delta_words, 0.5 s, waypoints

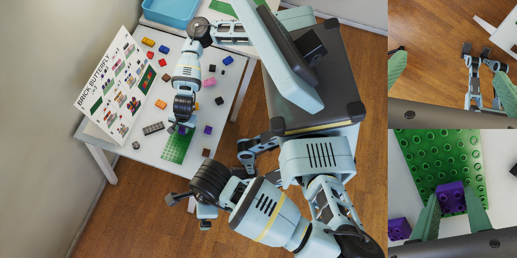R 13 1241 618, 1 100 1, -94 0 33, 30. L 68 847 199, 0 100 0, -3 0 100, 110. Base. Camera 2023, 5 89 45, 100 -5 0

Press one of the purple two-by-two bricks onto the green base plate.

R down 8 tipaway 0 close 13 L left 1 tipaway 0 B500500500
